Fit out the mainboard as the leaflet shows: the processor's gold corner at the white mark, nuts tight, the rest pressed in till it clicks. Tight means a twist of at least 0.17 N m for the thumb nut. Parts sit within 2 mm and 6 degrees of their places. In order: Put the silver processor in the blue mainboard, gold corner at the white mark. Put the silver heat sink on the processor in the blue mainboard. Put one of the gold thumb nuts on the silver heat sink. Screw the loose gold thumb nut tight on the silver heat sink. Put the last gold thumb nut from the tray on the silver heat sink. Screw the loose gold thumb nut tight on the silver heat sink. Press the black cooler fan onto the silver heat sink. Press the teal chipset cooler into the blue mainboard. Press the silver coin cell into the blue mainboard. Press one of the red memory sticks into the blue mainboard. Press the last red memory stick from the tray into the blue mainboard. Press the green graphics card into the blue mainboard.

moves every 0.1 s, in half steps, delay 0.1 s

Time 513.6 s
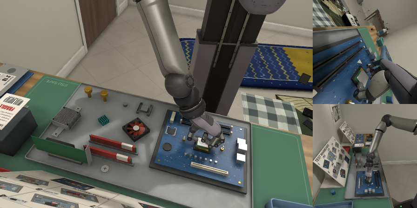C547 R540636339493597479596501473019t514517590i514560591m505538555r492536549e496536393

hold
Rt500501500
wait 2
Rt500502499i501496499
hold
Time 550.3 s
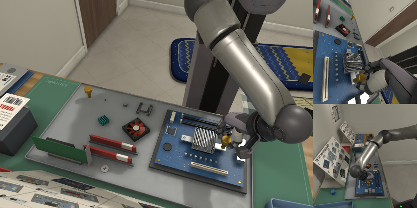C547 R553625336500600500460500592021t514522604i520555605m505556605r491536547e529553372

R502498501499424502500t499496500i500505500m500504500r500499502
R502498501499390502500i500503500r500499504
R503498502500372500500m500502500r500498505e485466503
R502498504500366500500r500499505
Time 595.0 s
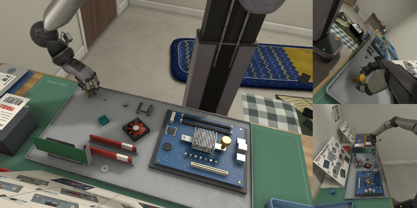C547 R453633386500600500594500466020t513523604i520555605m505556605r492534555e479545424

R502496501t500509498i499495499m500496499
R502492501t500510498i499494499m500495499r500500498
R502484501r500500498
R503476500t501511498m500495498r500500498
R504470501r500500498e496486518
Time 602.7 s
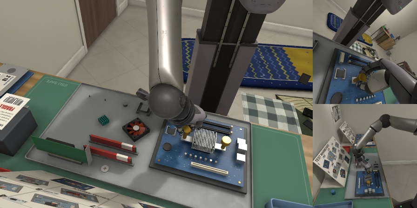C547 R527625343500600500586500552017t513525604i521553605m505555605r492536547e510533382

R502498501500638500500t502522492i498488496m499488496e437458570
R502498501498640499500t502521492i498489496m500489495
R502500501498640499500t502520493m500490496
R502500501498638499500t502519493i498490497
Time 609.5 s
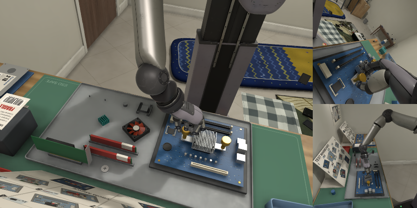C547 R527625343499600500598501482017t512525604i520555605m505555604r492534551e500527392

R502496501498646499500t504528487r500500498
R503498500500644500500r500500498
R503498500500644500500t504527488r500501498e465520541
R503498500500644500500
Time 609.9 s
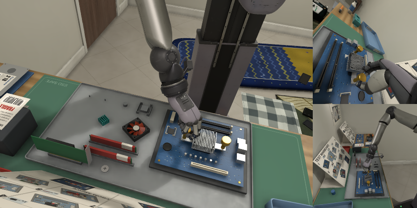C547 R528625343500600500553500415017t513525604i521554605m505555605r492534549e493523402

R502498501502646501500t504526489i497488496m499489495
R500498500502646501500t504525490i497489496r500501499
R500498500500646503500t504524490e542524431
R500498500499644502500t503523491m500490496
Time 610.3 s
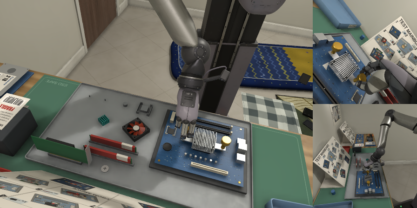C547 R528625343501600501473501404017t513525604i520555605m505555604r492535547e490529402

R500498500499644502500
R502498501499644502500t503524490
R502498501500646503500
R502498501500646503500e559536445
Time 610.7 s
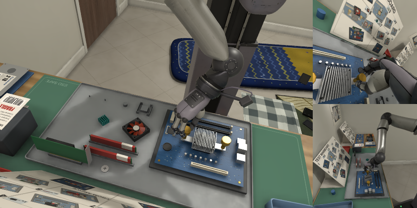C547 R528625343501600500411501455017t514525604i520555605m505555604r492536547e500532389

R502498501502646501500
R500498503500646500500
R500498503500644500500t502525490
R500498503500644500500
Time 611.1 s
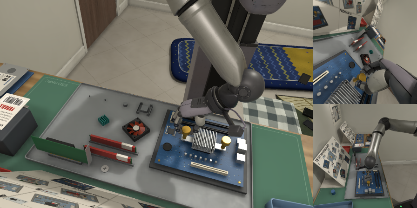C547 R528625343500600500407500536017t514525604i520555605m505555604r492536547e509538381

R500498503500636500500
R500498503500598500500
R500496503500554500500
hold
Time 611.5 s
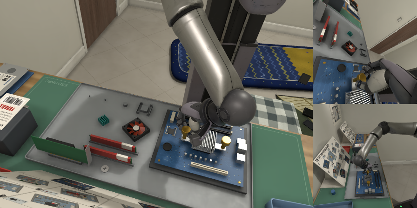C547 R528625342500600500452500588017t513525604i520555605m505555604r492536547e512544379

hold
hold
Rt501519493i499491497m500492497
R502498504500494500500t500507498i500497499m500497499
R502498504500488500500t500499500i500501500m500501500
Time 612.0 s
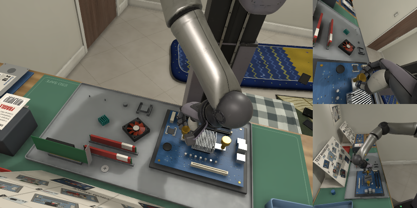C547 R528625343500600500457500590018t513525604i520555605m505555605r492536547e512545379

R500498503500474500500t500498500i500502500m500502500
R502498501497440500500t500498500i499503500m500504500
R502498501497402500500t499497500i500504500m500505500
R502498501500376500500m500503500
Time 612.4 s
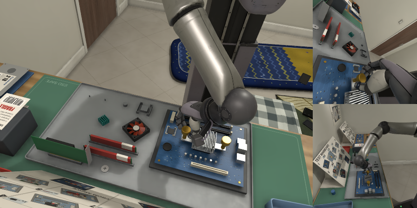C547 R528625343500600500440500580024t514522604i520557605m505558605r492536547e512544379

R502498501500364500500i500501500m500501500e475466519
R502498501500362500500t500498500i500501500r500499504
R503498502500362500500t500498500
R503496502500362500500t499499500m500501500r500499504
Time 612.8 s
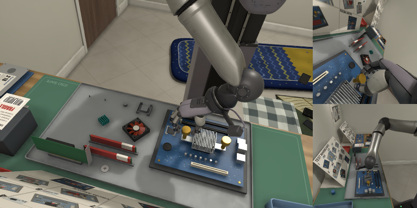C547 R527625343500600500401500516028t513519604i520560605m505560605r492535549e509538381

R502496504500362500500r500499505
R502498504500362500500
R502498504500362500500e433482572
R503498502500362500500r500500502
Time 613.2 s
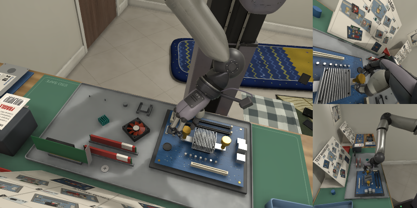C547 R527625343500600501419501441030t512518604i520560605m505561605r492534554e501532389

R503498502498362499500
R503498502497362500500
R503498502497362500500
R502498501497362500500
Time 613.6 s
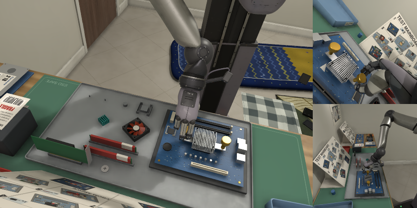C547 R528625343500600500485501401030t512518604i520560605m505561605r492534556e491530402

R500498500500362500500
R498498499500362500500
R498498499500362500500e544480448
R499498502502362501500
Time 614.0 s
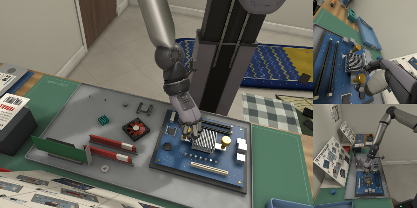C547 R528625343500600499560500420030t512518604i520560605m505561605r492534556e492524403

R500498503503362500500
R502498501503362500500
R502498501503362500500
R503498502503362500500
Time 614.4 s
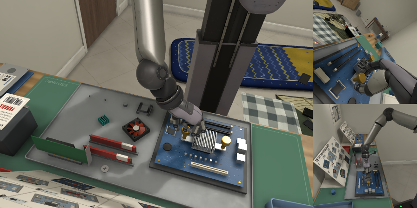C547 R527625343499600499599500487030t512518604i520560605m505561605r492534556e499525393

R503498502503362500500t500504500i500497500m500497500
R504498501501362498500t500505500i500496500m500491500
R504498501500370500500m500496500
R504498501500404500500t500504500i500496500m500501500
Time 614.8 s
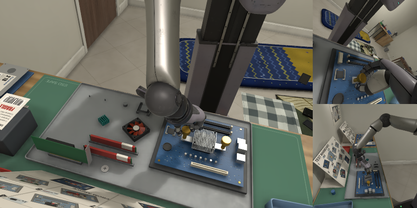C547 R527625343500600500579500562023t512522604i520557605m505557605r492534556e509532382

Rt500504500i500496500
R500498503502490501500t500500499i500501500m500499500
R500498503502522501500t501511497i499495499m500493499r500500499
R500498503500564500500t502523492i498489497m499487496r500500497e471484520
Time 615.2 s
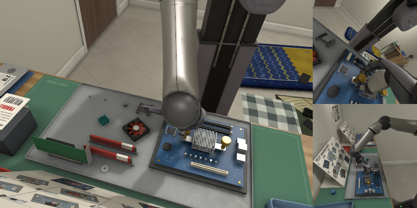C547 R527625343500600500557500582022t513523604i520557605m505557605r492534556e516535378

R503498502500600500500t503526490i498487496m499487495
R502498504500626500500t502520493i499490497m500490496
R503496502500636500500t502521493i499489497m500489496r500500498
R503496502500638500500r500500498
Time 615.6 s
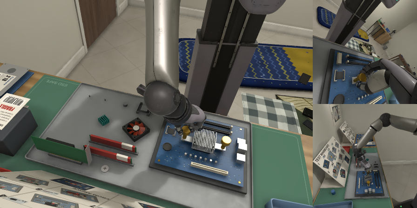C547 R527625343500600500591500541018t512525604i520555605m505555605r492534553e509532382

R502496501500640500500t503524490i498488496m499488495r500500498
R502498501498640499500t504526489m499487494r500500498
R502498501498638499500t504527488i498487495m500486494r500500498
R503498500498638499500t503526489m500487494r500500498
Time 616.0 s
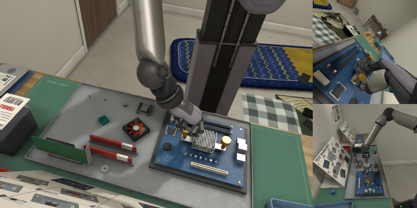C547 R527625343500600500593500463017t513525604i520554605m504555605r492534550e498525394

R503498500500638500500t503525490i498488496m500487495r500501498
R502498501500638500500e457524550
R502498501502638501500t503524490i498489496m500488495
R502498501502638501500
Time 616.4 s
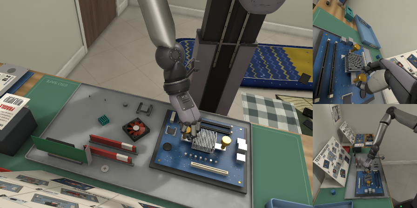C547 R528625343501600500539500408017t512525604i520554605m505555605r492535548e491524403

R500498500502638501500t503522491i498490496m500489495r499501499e501542476
R500498500499638502500t503522492i498490497
R500498500499638502500t503521492
R500498500499638502500t503522491
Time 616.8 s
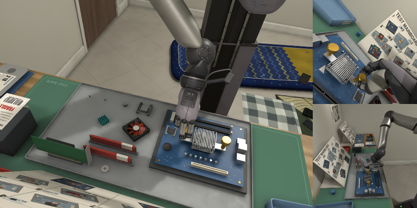C547 R528625343501600501462501408017t513525604i520555605m505555605r491536547e490531402

R500498500500640503500
R502498501500640503500
R502498501500640503500e563528440
R502498501500638503500
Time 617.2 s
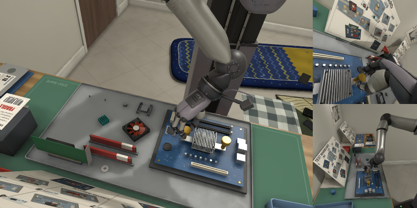C547 R528625343501600500407501463017t513525604i520554605m505555605r491536547e501533388

R502498501500638500500
R502498501500638500500
R500498503500638500500t502524491i498489496
R500498503500638500500
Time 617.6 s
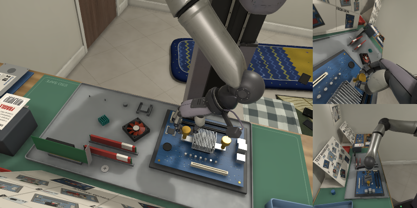C547 R528625343500600500408500540017t513525604i520554605m505555605r491536547e509539381

R500498503500632500500
R502496501500594500500
R502496501500552500500
hold
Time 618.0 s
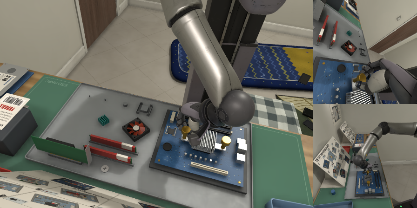C547 R527625343500600500454500589017t513525604i520554605m505555605r491536547e512545379

Rt502517494i498493497m500492497
Ri498493498
hold
R502498504500498500500t501509498i499496499m500496499
R502498504500496500500t500500501i500499500m500499500
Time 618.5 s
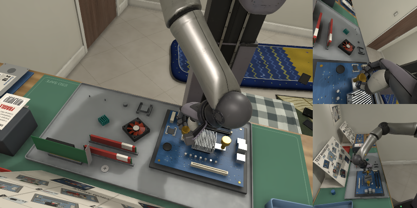C547 R527625342500600500458500591018t513525604i520555605m505555605r491536547e512545379

R502498504500492500500t500498500i500501500m500501500
R503498502500486500500t500498500i500503500m500503500
R502498501500472500500t500497499i500504500m500504500
R502498501500454500500t499496500i500504500m500505500r500499502e496496502
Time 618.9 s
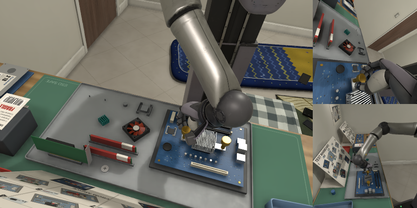C547 R528625343500600500454500589022t513522605i520556605m505556605r491536547e512545379

R502498501499438502500m500503500r500499504
R503498502499430502500t500498500r500499504
R503498502500428500500i500501500r501499505
R503498502500428500500r501499504
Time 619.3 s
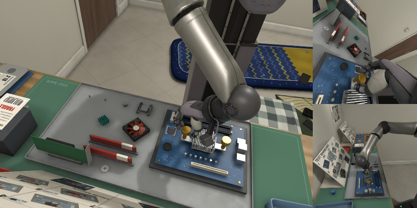C547 R528625343500600500430500571030t512518604i520560605m506561605r491535550e511543380

R502498501500428500500r500499504
R502498501500428500500r500500502
R502498501500428500500
R503498502500426500500
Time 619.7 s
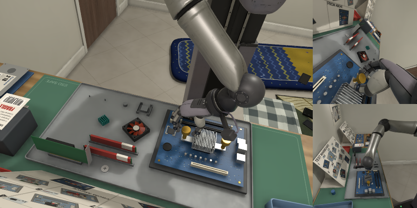C547 R528625343500600500407500537030t513518604i520560605m506561605r492534555e509540381

R503498502500426500500
R503498502500428500500
R503498502500428500500
R500498503499428502500
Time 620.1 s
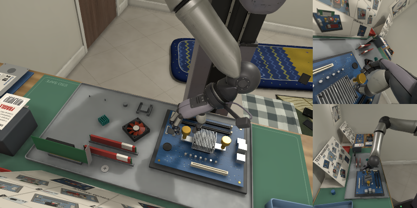C547 R528625343500600500400500495030t513518604i520561605m506561605r492534555e506537384

R500498503499428502500e465488531
R500498503500428500500
R502498501500428500500
R502498501500428500500
